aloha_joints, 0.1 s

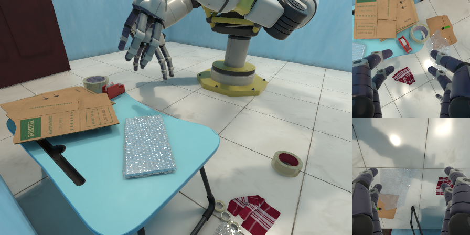R joints 81 30 -52 108 -115 115 150, 748 -215 237, -1 0 -100, -4 100 0, 202, tips 29 -117 235, 29 116 235, -29 116 235, -29 -116 235. L joints 105 8 -60 71 57 -87 117, 1038 -37 414, 39 -24 -89, -46 -88 4, 116, tips 29 71 235, 29 -70 235, -29 -70 235, -29 71 235. Torso joints 23. Camera 1528 557 586, -68 -51 -53, -61 79 3
[1.824, 0.133, -1.045, 1.243, 1.000, -1.518, 2.043, 0.58, 0.029, 0.071, 0.235, 0.029, -0.070, 0.235, -0.029, -0.070, 0.235, -0.029, 0.071, 0.235, 1.417, 0.516, -0.900, 1.880, -2.008, 2.014, 2.613, 1.00, 0.029, -0.117, 0.235, 0.029, 0.116, 0.235, -0.029, 0.116, 0.235, -0.029, -0.116, 0.235, 0.023]

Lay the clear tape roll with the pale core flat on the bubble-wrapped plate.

[1.835, 0.066, -1.059, 1.133, 0.962, -1.400, 1.971, 0.58, 0.029, 0.072, 0.235, 0.029, -0.071, 0.235, -0.029, -0.071, 0.235, -0.029, 0.071, 0.235, 1.415, 0.518, -0.899, 1.882, -2.008, 2.010, 2.612, 1.00, 0.029, -0.117, 0.235, 0.029, 0.116, 0.235, -0.029, 0.116, 0.235, -0.029, -0.116, 0.235, 0.023]
